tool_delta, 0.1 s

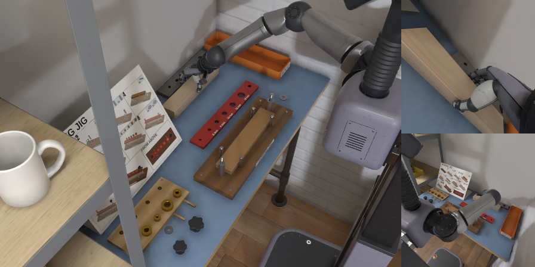R -31 1082 1214, 0 100 0, -84 0 54, 52, tips 13 8 104, 18 72 105, 3 73 105, -11 73 102. Base. Camera 1113, 0 74 67, 100 0 0

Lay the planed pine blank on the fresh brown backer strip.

R500500495500500500485t502527495i499484499m500490499r501495500 B500500500
